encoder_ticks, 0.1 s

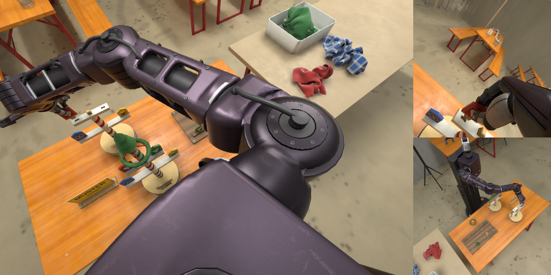R joints 84 4 -104 58 52 -66 83, 649 11 305, 2 -3 -100, 96 -26 3, 1, tips 13 31 104, 20 44 105, 5 45 105, -9 36 47, -18 35 43. Torso joints 779. Base. Head -50 65. Camera 91 -47 778, 27 -32 -91, -77 -64 0
3002,2095,863,2707,2642,1291,2993,1,13,31,104,20,44,105,5,45,105,-9,36,47,-18,35,43,779,0,0,2048,1479,2789

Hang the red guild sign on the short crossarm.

2998,2090,863,2698,2641,1288,3001,0,15,45,99,18,35,102,4,38,102,-9,36,47,-18,35,42,779,0,0,2048,1480,2788
